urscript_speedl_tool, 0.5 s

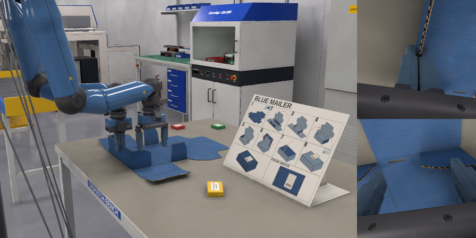R -106 455 1404, -1 100 -1, -87 -1 -50, 93. L -239 481 1462, 0 100 0, 87 0 50, 6. Base. Camera 1342, 0 24 97, 100 1 0

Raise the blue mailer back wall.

speedl(in_tool([-0.008, -0.195, -0.053, 0.00, 0.00, 0.00]), a=5) # right
rq_move(0) # right
speedl(in_tool([0.000, 0.001, 0.011, 0.00, 0.00, 0.00]), a=5) # left
rq_move(255) # left
set_base([-0.001, 0.000, -0.001])
